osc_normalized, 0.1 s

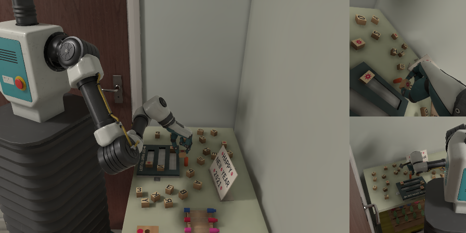R 259 -439 897, -14 -9 -99, 54 -84 0, 11, tips 15 29 124, 15 66 125, 6 45 62, -10 41 56, -22 41 51. Base. Camera -671 -852 1583, 80 39 -46, 45 -89 2

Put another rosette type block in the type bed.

[-0.074, 0.025, -0.011, -0.003, 0.002, -0.039, 1.00, 0.000, 0.000, 0.000, 0.000, 0.000, 0.000, 0.000, 0.000, 0.000, 0.000, 0.000, 0.000, 0.000, 0.000, 0.000, 0.000, 0.000, 0.000]
